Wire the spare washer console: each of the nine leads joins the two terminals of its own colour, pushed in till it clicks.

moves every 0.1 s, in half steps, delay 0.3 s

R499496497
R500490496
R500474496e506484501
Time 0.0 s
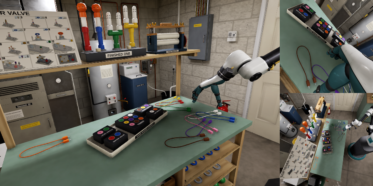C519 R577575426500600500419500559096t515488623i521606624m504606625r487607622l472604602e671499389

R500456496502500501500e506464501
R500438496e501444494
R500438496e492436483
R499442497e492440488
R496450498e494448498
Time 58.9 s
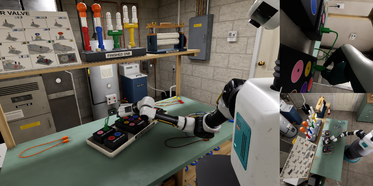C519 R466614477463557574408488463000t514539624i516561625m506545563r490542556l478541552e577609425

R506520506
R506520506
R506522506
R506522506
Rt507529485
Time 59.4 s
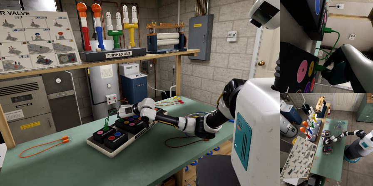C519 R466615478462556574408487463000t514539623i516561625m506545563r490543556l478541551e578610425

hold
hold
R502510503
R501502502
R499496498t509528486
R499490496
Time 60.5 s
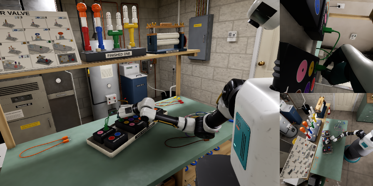C519 R466615478463557574408488463000t515540623i516562625m506545563r490543556l478541551e578610425

Rt503510497i502488496
Rt500501500i499500500m500500501l500499500
Rt499498500i499502500
Rt500497500i500504500
Rt500489500i500508500m500500502r500499502l501499502
Rt500489500i500508500m500498506r500496504l501498505
Rt500492500i499503500m500499504r500499505l501499504
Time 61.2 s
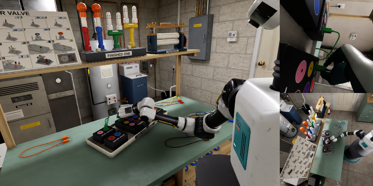C519 R466615477463557574408488463002t515537624i515563626m506545563r490543556l477541551e577610425

Ri500498500m500500506r500499503
Rm500500503r500501504l501500504
hold
Rm500500502r500501503l501499504
Rm500500502r500500502l500500502
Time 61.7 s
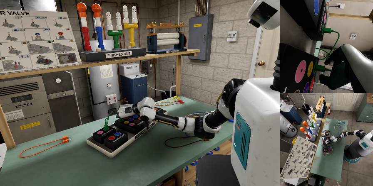C519 R466615477463557574408488463016t515526624i515570626m506544569r490541561l478540555e577610425

R504492492m500500502l500500501
R508486483m500500502r500499501
R515474471m500500502r500499501
R523464458m500500502
R531458460502504499500
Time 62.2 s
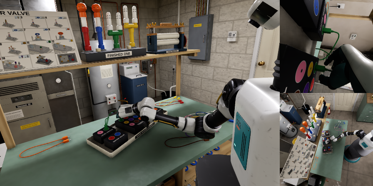C519 R467614477463557574408488463015t515525624i515568626m506544572r490541565l479539559e578610425

R541458478504510495500
R549462516505520489500
R557468553507530486500
R560472580511536483500
R562476591512540485500
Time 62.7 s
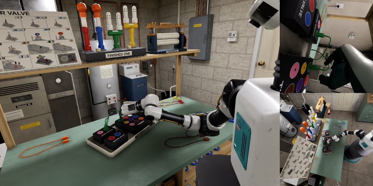C519 R474606470468556576406490467015t515525624i515568626m506543574r490541566l479539559e584608427

R557476582513538487500
R548480569511534491500
R533484546507522493500
R517492522505512497500
hold
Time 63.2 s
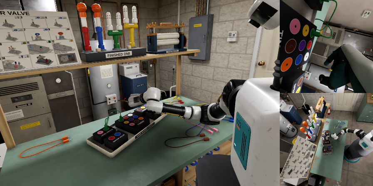C519 R489601490499552586400504496015t515525624i515568626m506543574r490541566l479539559e588598436

hold
hold
hold
R498496497
R498498497
R498498497
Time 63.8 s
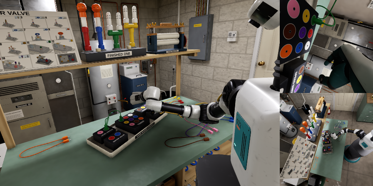C519 R493600495507549587400506504015t515525624i515568626m506543574r490541566l479539559e587597437

hold
hold
hold
R510494508498510501500
R522490519498520501500
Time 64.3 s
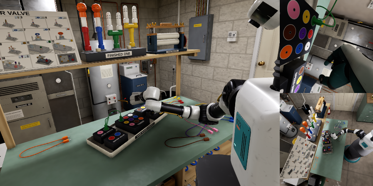C519 R493600495507549587400506504015t515525624i515568626m506543574r490541566l479539559e586598436

R535486532498532504500
R541486537498540504500
R538486535499538506500
R529490526499530503500
R517492515499518503500
hold
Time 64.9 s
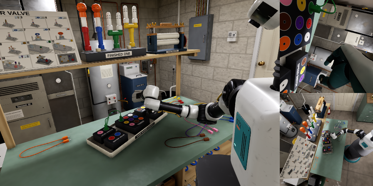C519 R499598501522551583403504523015t515525624i515568626m506543574r490541566l479539559e584597437

hold
hold
B499500501
B497498502
B494495503
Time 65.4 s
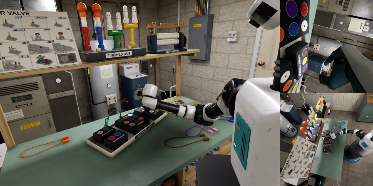C519 R503597504532552579407502536015t515525624i515568626m506543574r490541566l479539559e581598436

B491492504
B487489505
R504496500 B484486506
B481483508
B478481509
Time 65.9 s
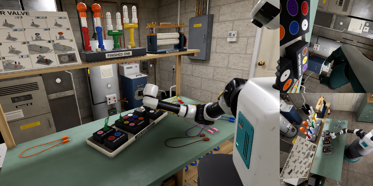C519 R505597505531552580406502535015t515525624i515568626m506543574r490541566l479539559e584598438

B476479511
B473477512
B471475513
B468473513
B467472514
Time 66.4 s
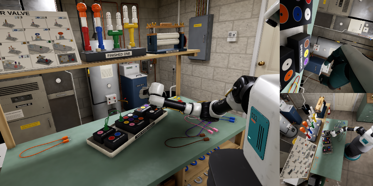C519 R512597510529552580405502532015t515525624i515568626m506543574r490541566l479539559e591598444

B465470515
B464469515
B463468516
B462467516
B462466517
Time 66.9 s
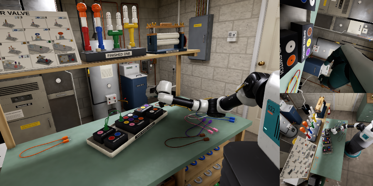C519 R522597516525552582404502527015t515525624i515568626m506543574r490541566l479539559e605598455

B461466516
R501496497 B461467517
B462467516
B462467517
B463468516
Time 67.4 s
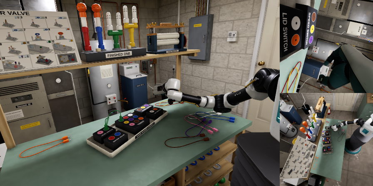C519 R534598526520552583402502522015t515525624i515568626m506543574r490541566l479539559e620598469

B464469516
B466470514
B468472514
B469473513
B471475512
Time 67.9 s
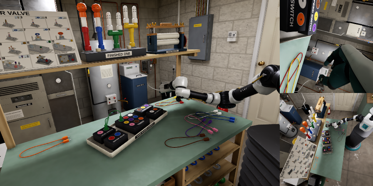C519 R545597535515552584401502516015t515525624i515568626m506543574r490540566l479539559e634598483

B474477511
B476480510
B479482509
B482485508
B485487507
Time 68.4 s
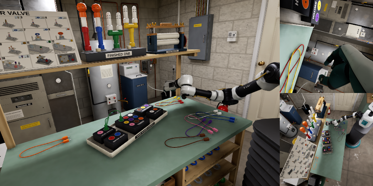C519 R554597542511552585401502511015t515525624i515568626m506543574r490541566l479539559e645598495

B488490505
B492493503
B495496502
hold
hold
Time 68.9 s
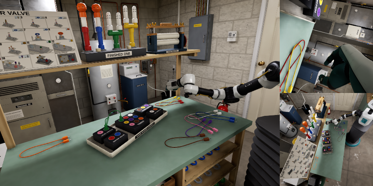C519 R558597547509552585400502509015t515525624i515568626m506543574r490541566l479539559e651598502

R503498501498502501500
R513504521491512505500
R527512546484526509500
R542520575476540516500
R552526593468550518500
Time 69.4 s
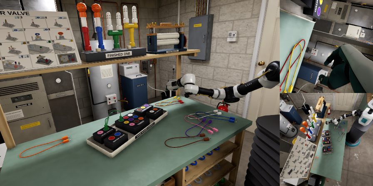C519 R558597547509553584400502510015t515525624i515568626m506543574r490540566l479539559e652598503

R557528602465554521500
R557530602463556522500
R559530603463556522500
R558532599465554521500
R551538585470544520500
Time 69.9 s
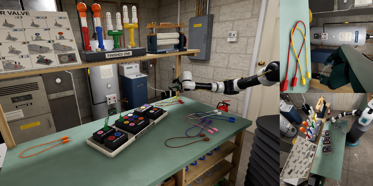C519 R571606570530576558414495550015t515525624i515568626m506543574r490540566l479539559e655585513

R541548565477534513500
R526548536488520508500
R515542514
R506524500
hold
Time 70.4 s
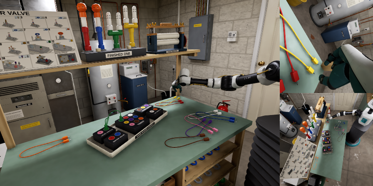C519 R582616587533590527436500577015t515525624i515568626m506543574r490541566l479539559e652581514

hold
R503496497
hold
R499504498
R491514499
R489526497500498500500
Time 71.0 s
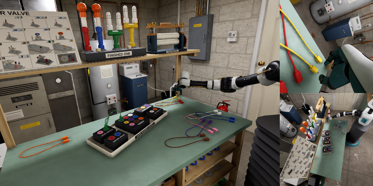C519 R583621588533591527437500578015t515525624i515568626m506543574r490540566l479539559e651583513

R493530498
R503530501
R508528504
R509524503
R509520503
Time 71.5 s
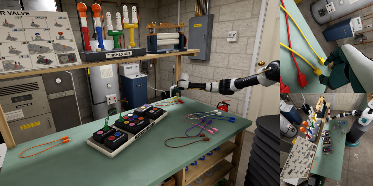C519 R581626589533591527436500577015t515525624i515568626m506543574r490540566l479539559e647586510

R509512501
hold
hold
Rt500504501i500494500
hold
